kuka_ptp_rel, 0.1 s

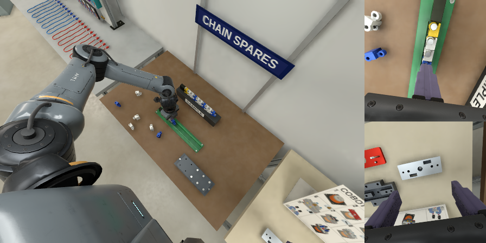R joints -59 123 0 107 -26 2 127, 340 -486 187, 0 0 -100, 0 100 0, 94. L joints 57 56 -98 93 -55 -19 34, 389 343 89, 0 0 -100, 100 3 0, 0. Torso joints 673. Base. Head 47 69. Camera 198 41 920, 25 27 -93, 73 -68 0

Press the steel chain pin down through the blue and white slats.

L: PTP_REL {A1 -0.56, A2 -0.55, A3 -0.14, A4 -1.00, A5 0.75, A6 0.04, A7 -0.51}
